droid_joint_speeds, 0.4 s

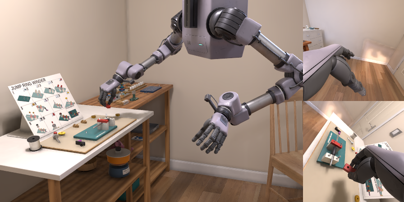R joints -35 63 115 33 -25 7, 395 -455 127, 20 -14 -97, 89 45 12, 15, tips 15 32 124, 22 62 125, 5 61 125, -12 42 56, -28 39 51. L joints -58 14 126 -68 -41 147, 243 364 164, 72 -6 -69, -24 -95 -18, 96, tips 15 12 123, 26 -105 124, 5 -106 125, -16 -106 122, -40 -102 103. Torso joints 622. Base. Camera 794 1478 619, -31 -92 -24, -95 33 -2

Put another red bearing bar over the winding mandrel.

[0.86, -0.54, -0.11, 1.30, -1.38, -1.66, 1.00, 0.000, 0.000, 0.000, 0.000, 0.000, 0.000, 0.000, 0.000, 0.000, 0.000, 0.000, 0.000, 0.000, 0.000, 0.000, -0.01, 0.01, 0.00, 0.00, -0.01, 0.01, 0.00, 0.000, 0.000, 0.000, 0.000, 0.000, 0.000, 0.000, 0.000, 0.000, 0.000, 0.000, 0.000, 0.000, 0.000, 0.000, 0.000, 0.000, 0.000, 0.000]
